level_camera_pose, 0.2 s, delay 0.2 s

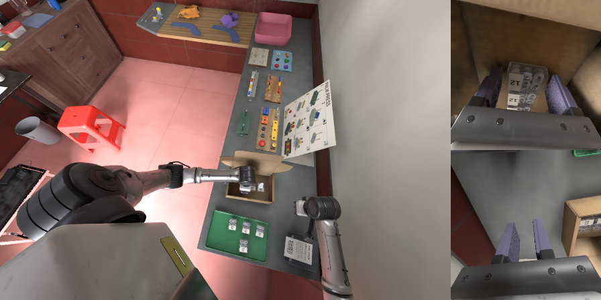R 330 712 40, 1 100 0, -99 1 15, 24. L 108 822 178, 7 100 -1, 15 0 99, 68. Base. Camera 1630, 0 90 43, 100 0 0
R582678260501600500401501515024 L527705294507600499515500599068 B500500500

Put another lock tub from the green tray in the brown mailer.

L527699294507600499515500599068
